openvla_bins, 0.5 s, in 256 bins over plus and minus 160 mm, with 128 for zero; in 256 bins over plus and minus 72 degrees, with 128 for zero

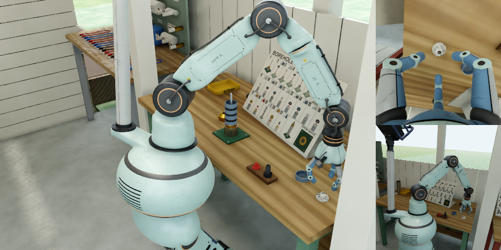R 458 182 1278, 5 87 49, -34 -45 83, 62, tips 0 -39 146, 34 19 146, -33 19 146. Base. Camera 880, -6 -87 -49

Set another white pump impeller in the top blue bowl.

125 142 134 128 128 128 71 128 137 128 120 124 128 137 123 128 128 128 128
